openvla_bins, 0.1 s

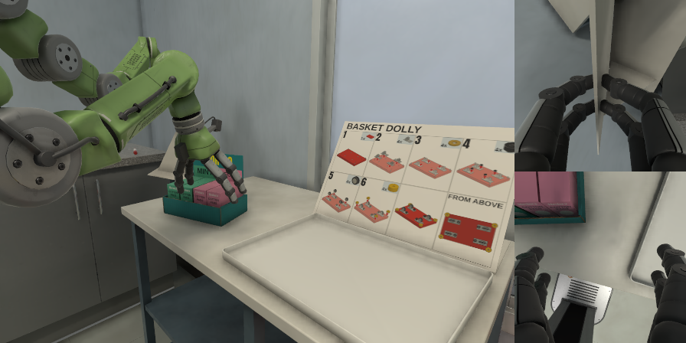R -107 39 667, 18 84 50, 87 10 -48, 126, tips 18 -75 146, 18 75 146, -18 75 146, -18 -75 146. L -295 -256 1192, 41 75 51, -90 43 9, 0, tips 19 6 145, 18 -7 146, -18 -7 146, -18 5 146. Base. Camera 320, -1 -97 -23

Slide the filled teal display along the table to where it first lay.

120 130 136 128 128 128 255 128 128 128 128 128 128 128 128 128 128 128 128 124 129 124 129 141 132 0 128 128 128 128 128 128 128 128 128 128 128 128 128 128 128
